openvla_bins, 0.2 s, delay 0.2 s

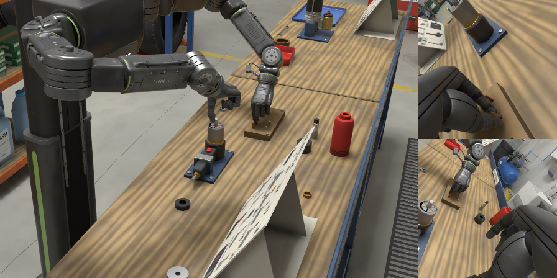R 33 -67 1498, 3 78 62, 66 -48 58, 38, tips 12 4 105, 12 73 105, 5 37 62, -8 34 55, -18 33 50. L 154 -66 1925, -4 87 49, 35 -45 82, 0, tips 12 -33 105, 14 -45 106, 5 -36 62, -8 -34 56, -18 -32 50. Base. Camera 920, 4 -87 -49

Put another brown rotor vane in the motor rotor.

128 128 128 128 128 128 120 128 128 128 128 128 128 128 128 128 128 128 128 128 128 128 119 121 110 129 149 140 0 128 128 128 128 129 128 128 128 127 128 128 127 128 128 128 128 128 128
